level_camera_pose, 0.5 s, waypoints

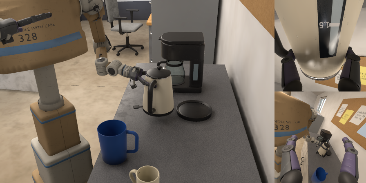R -349 210 909, 43 7 90, 84 -38 -38, 126, tips 0 -74 146, 0 74 147. L 76 579 1213, 91 15 -38, 39 0 92, 118, tips 0 68 147, 0 -66 147. Camera 784, -2 46 89, 100 4 0
R413553477543507590584462462126t500500500i500500500 L519645553591515462539500592118t500500500i500500500

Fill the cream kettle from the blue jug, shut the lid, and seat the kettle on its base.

L537643556592514462538501592103t500470504i500548500
